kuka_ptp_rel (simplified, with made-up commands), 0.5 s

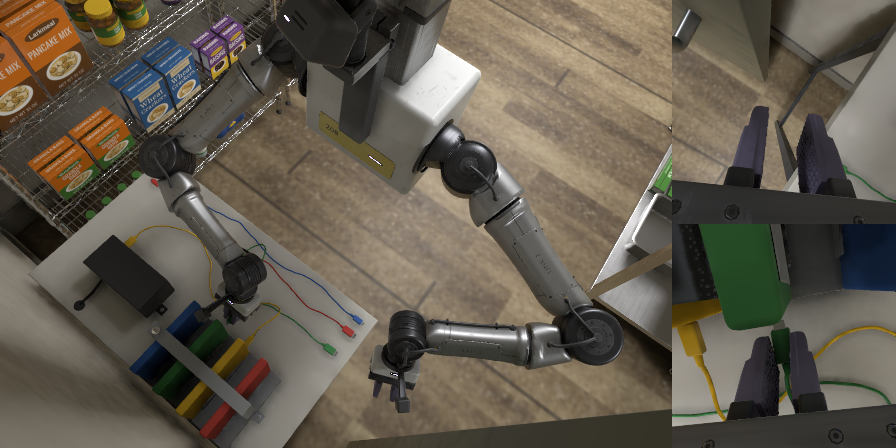R joints 62 20 -89 99 -138 82 -98, 504 -15 90, 36 1 -93, 1 -100 0, 13. L joints 63 75 -83 132 41 -78 89, 427 371 189, 45 21 -87, 43 -91 0, 26. Torso joints 452. Base. Camera 629 298 1267, -37 -21 -91, -63 78 7

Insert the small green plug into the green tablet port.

R: PTP_REL {A1 0.40, A2 -0.38, A3 0.22, A4 -2.15, A5 0.60, A6 -1.12, A7 -1.41}
R: GRIP(0.0)
L: PTP_REL {A1 0.03, A2 -0.03, A3 0.02, A4 -0.05, A5 0.02, A6 0.00, A7 -0.03}
